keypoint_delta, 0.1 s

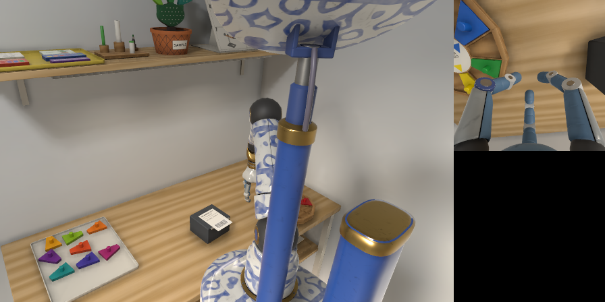R 145 765 1114, 0 100 0, -100 0 2, 32, tips 0 -24 146, 21 12 147, -21 12 146. Base. Camera 856, 2 44 90, 100 -5 0

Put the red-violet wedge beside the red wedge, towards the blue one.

R443491472501501489494500504t500500500i500500500m500500500 B500500500
